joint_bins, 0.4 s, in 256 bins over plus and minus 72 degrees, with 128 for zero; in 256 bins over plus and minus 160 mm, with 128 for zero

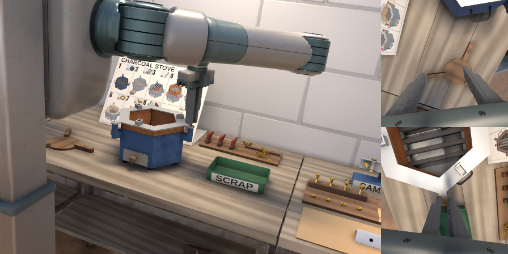R joints 84 50 -92 128 -97 87 9, 473 -222 173, 0 0 -100, 94 -35 0, 14. L joints 102 43 -113 131 -93 73 27, 455 189 187, 0 0 -100, -87 -50 0, 82. Torso joints 752. Base. Camera -647 -620 589, 88 31 -35, 37 -92 11

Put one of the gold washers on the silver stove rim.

126 128 127 128 126 127 128 0 128 128 128 128 128 128 128 162 128 128 128 128
